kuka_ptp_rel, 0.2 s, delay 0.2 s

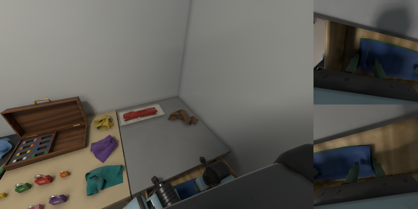R joints -15 17 2 116 21 -89 2, 240 -311 741, 9 8 -99, 8 -99 -8, 40. L joints 27 -4 -75 85 12 -89 79, 230 -111 740, 12 -5 -99, 6 -100 6, 39. Torso joints 519. Base. Head -17 37. Camera 92 -26 1457, 76 -24 -60, -30 -96 0

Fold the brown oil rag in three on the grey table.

R: PTP_REL {A1 0.06, A2 0.47, A3 0.67, A4 0.14, A5 0.72, A6 -0.28, A7 -0.30}
R: GRIP(41.6)
L: PTP_REL {A1 0.62, A2 1.15, A3 -0.61, A4 1.53, A5 0.83, A6 -0.41, A7 0.70}
L: GRIP(42.0)
